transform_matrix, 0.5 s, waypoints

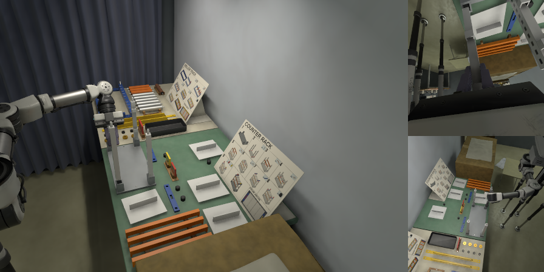R 545 369 264, 1 -70 -72, 100 3 -1, 20. Base. Camera 501 -591 908, 35 76 -55, 92 -38 6
matrix: -0.028 1.000 0.012 0.545 0.717 0.029 -0.696 0.369 -0.697 -0.011 -0.717 0.264; gripper: 0.020
base: 0.000 0.000 0.000

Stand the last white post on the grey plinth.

matrix: -0.029 1.000 0.011 0.545 0.716 0.029 -0.697 0.368 -0.697 -0.012 -0.717 0.259; gripper: 0.000
